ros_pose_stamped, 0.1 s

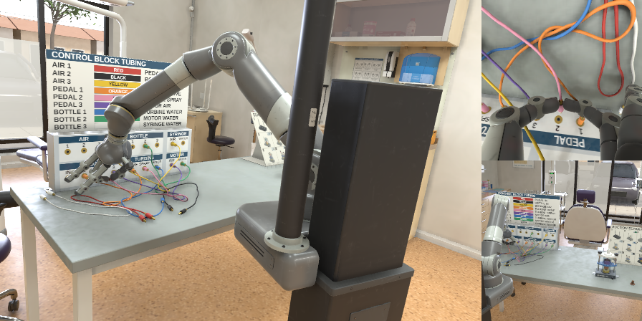R 652 423 889, 42 9 -90, -36 93 -7, 5, tips 0 -16 158, 30 117 164, 0 12 161, -30 125 156. Base. Camera -573 540 1283, 87 -44 -24, -43 -90 10
pose: {position: {x: 0.6522, y: 0.4226, z: 0.8893}, orientation: {x: -0.184, y: 0.958, z: 0.007, w: 0.219}}
gripper: {position: 0.0048}
thumb: {thumb_x: 0.0000, thumb_y: -0.0162, thumb_z: 0.1581}
index: {index_x: 0.0303, index_y: 0.1166, index_z: 0.1640}
middle: {middle_x: 0.0000, middle_y: 0.0119, middle_z: 0.1608}
ring: {ring_x: -0.0303, ring_y: 0.1254, ring_z: 0.1564}
base: {forward: 0.0000, left: 0.0000, turn_left: 0.000}

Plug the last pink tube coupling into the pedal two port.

pose: {position: {x: 0.6611, y: 0.4252, z: 0.8892}, orientation: {x: -0.176, y: 0.960, z: 0.005, w: 0.219}}
gripper: {position: 0.0000}
thumb: {thumb_x: 0.0000, thumb_y: -0.0017, thumb_z: 0.1481}
index: {index_x: 0.0303, index_y: 0.1165, index_z: 0.1645}
middle: {middle_x: 0.0000, middle_y: -0.0129, middle_z: 0.1430}
ring: {ring_x: -0.0303, ring_y: 0.1263, ring_z: 0.1558}
